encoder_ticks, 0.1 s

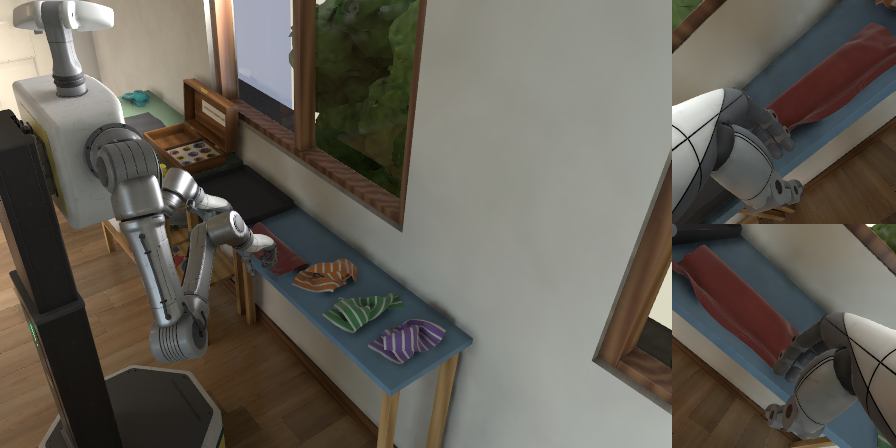R joints -6 31 -45 131 -9 -76 45, 409 -172 52, 1 0 -100, 99 14 1, 34, tips 15 26 134, 26 75 136, 7 76 135, -11 44 71. L joints 7 22 -63 123 -18 -88 61, 409 50 52, 2 0 -100, -99 10 -2, 33, tips 15 -26 134, 26 -75 136, 7 -75 135, -11 -44 72. Torso joints 812. Base. Camera -284 -1373 1137, 52 65 -56, 79 -61 3
1983,2406,1538,3537,1951,1184,2565,34,15,26,134,26,75,136,7,76,135,-11,44,71,2125,2299,1332,3451,1846,1052,2737,33,15,-26,134,26,-75,136,7,-75,135,-11,-44,72,812,0,0,2048

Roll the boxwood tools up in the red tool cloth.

1983,2406,1538,3537,1951,1184,2565,33,14,25,134,25,76,135,7,75,135,-11,44,71,2126,2298,1332,3452,1846,1050,2737,35,15,-25,134,26,-77,135,7,-77,135,-11,-44,71,812,0,0,2048
